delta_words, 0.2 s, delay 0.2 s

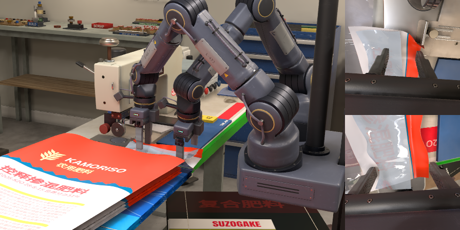R 58 556 1553, 2 96 29, 41 -27 87, 99. L -79 558 1623, -1 100 0, 39 1 92, 50. Base. Camera 586, 1 28 96, 100 -2 0

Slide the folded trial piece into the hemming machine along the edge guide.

R down 1 away 1 tipaway 0 open 1 L right 2 down 6 away 1 tipaway 0 open 8 B500500500
